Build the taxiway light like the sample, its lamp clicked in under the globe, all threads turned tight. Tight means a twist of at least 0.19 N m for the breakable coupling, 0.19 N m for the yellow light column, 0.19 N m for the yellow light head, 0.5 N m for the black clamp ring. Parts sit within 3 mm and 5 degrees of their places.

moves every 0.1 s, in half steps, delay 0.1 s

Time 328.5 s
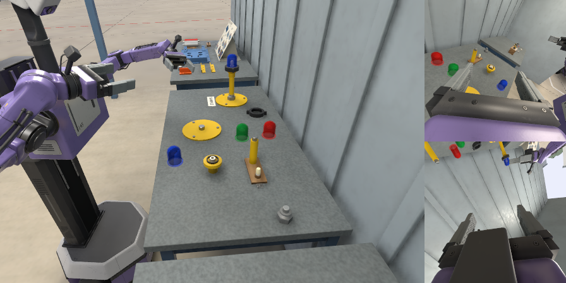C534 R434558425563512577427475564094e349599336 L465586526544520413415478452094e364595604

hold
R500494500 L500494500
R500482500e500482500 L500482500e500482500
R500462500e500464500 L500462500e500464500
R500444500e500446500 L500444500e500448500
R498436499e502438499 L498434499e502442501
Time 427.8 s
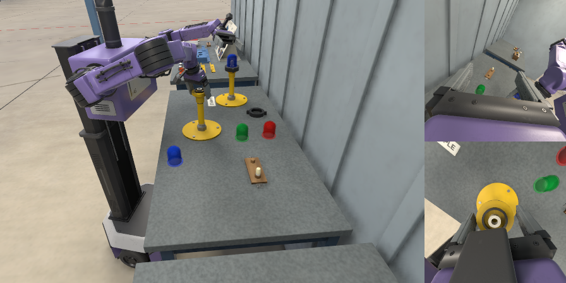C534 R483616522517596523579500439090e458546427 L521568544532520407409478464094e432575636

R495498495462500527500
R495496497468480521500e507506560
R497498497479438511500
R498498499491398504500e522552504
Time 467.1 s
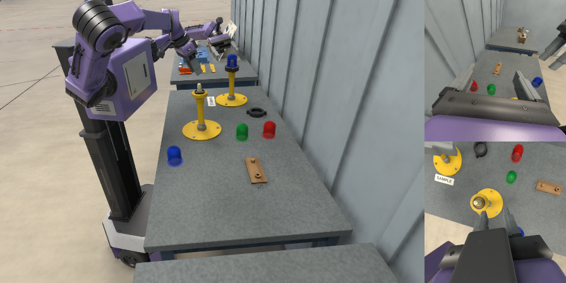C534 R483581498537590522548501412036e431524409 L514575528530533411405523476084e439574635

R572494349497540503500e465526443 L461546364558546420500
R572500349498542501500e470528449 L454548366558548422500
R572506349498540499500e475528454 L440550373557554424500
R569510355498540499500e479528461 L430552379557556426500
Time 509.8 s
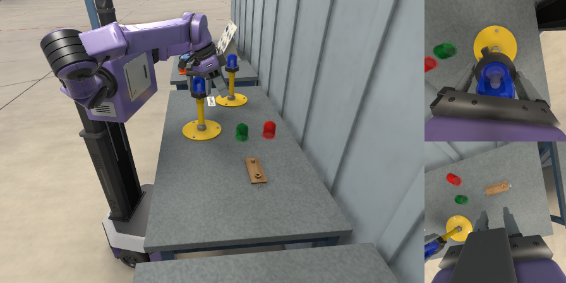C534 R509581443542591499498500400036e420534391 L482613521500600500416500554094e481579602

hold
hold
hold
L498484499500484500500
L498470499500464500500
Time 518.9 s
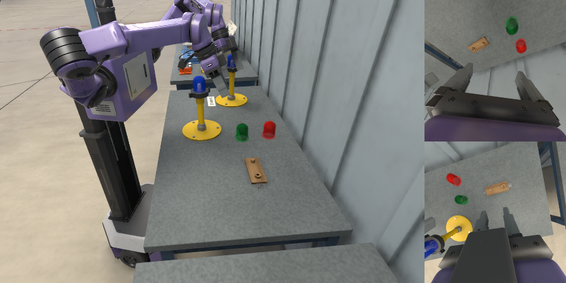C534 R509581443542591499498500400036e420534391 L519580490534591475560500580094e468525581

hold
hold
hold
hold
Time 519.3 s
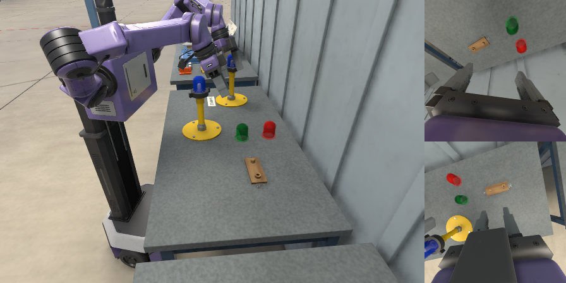C534 R509581443542591499498500400036e420534391 L518580490534591474560500580094e468525581

hold
hold
hold
hold
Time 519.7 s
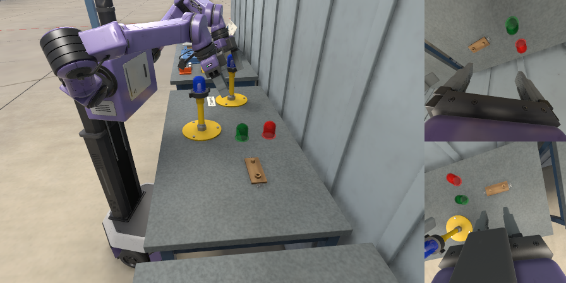C534 R509581443542591499498500400036e420534391 L518580490534591474560500580094e468525581

done
